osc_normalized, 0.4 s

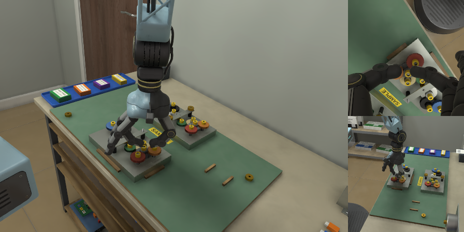R 514 -57 112, -7 -6 -100, -62 79 0, 14, tips 0 -20 158, 30 102 173, 0 17 160, -30 102 172. Camera 47 -420 596, 72 44 -54, 57 -82 10

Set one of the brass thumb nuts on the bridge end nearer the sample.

[0.319, -0.460, -0.028, 0.023, -0.030, -0.433, 0.61, 0.000, -0.028, 0.000, 0.000, 0.077, -0.056, 0.000, 0.031, 0.000, 0.000, 0.081, -0.061]
